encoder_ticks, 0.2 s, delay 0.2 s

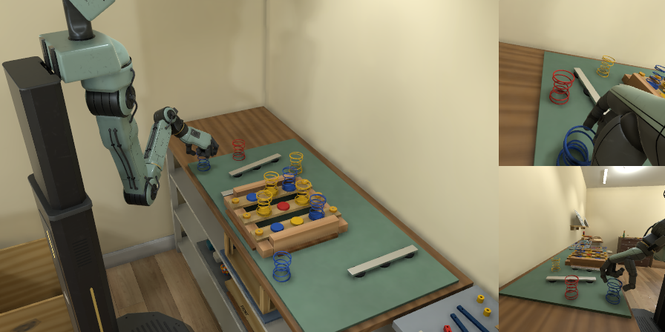R joints -46 8 111 -35 -96 80, 518 290 81, 19 24 -95, 78 -63 0, 38, tips 20 17 139, 20 95 141, 8 52 89, -13 49 79. Torso joints 663. Camera -312 -1288 1112, 48 71 -52, 83 -56 -1
1524,2144,3309,1646,951,2955,38,20,17,139,20,95,141,8,52,89,-13,49,79,663

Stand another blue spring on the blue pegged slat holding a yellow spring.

1524,2144,3308,1646,952,2955,31,21,21,133,21,93,137,8,52,89,-13,49,79,663
